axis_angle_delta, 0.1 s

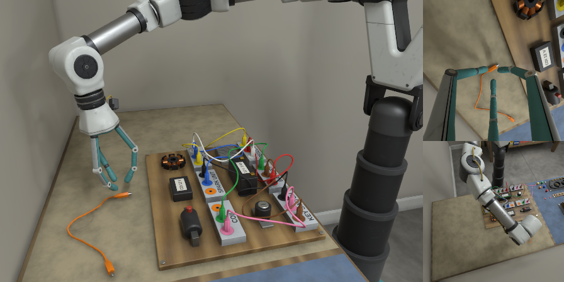R 628 -295 40, -14 3 -99, -28 96 7, 28, tips 0 -22 199, 15 9 200, -19 11 199. Base. Camera 785 384 474, -48 -76 -44, -85 53 0

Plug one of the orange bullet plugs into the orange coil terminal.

position: 0.1 -0.1 -1.0; rotation: -0.11 -0.46 0.88 0.1; gripper: 2.8; thumb: 0.0 0.0 0.0; index: 0.0 0.0 0.0; middle: 0.0 0.0 0.0
base: 0.0 0.0 0.0
